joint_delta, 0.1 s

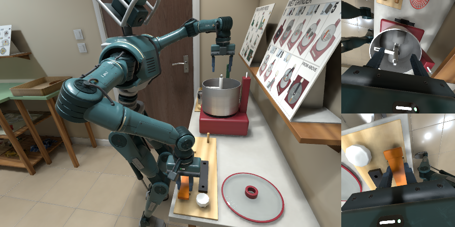R joints 71 93 -108 113 -106 56 -58, 282 -454 23, 0 0 -100, -99 12 0, 31. L joints 109 16 -96 83 -72 92 -31, 475 31 317, 0 0 -100, 99 -13 0, 69. Torso joints 436. Base. Camera 306 -905 551, -11 88 -45, 99 8 -7

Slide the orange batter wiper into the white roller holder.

R508515515515508522494470 L500501500501500500501500 B500500500
